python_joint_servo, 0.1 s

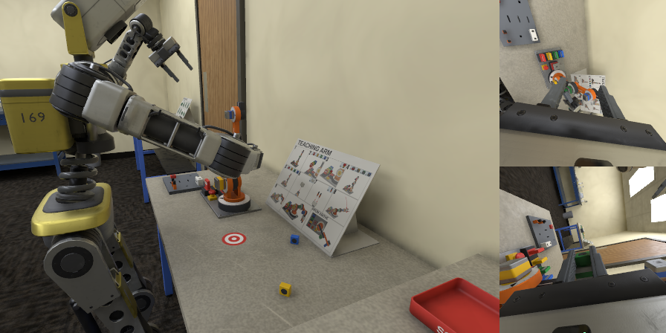R joints 62 16 -89 71 -11 47 161, 420 145 995, -24 97 -2, -1 2 100, 25. L joints 122 82 -69 132 -81 101 121, 344 311 1264, 64 0 -77, 73 -33 61, 60. Torso joints 464. Base. Camera 114 -857 1242, 38 88 -29, 92 -40 -1
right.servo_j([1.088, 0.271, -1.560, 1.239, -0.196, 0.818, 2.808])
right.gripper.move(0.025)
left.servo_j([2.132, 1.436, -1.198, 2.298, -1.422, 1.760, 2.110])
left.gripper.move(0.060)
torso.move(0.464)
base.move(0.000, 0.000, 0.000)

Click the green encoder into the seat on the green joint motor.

right.servo_j([1.088, 0.269, -1.560, 1.235, -0.195, 0.821, 2.808])
right.gripper.move(0.015)
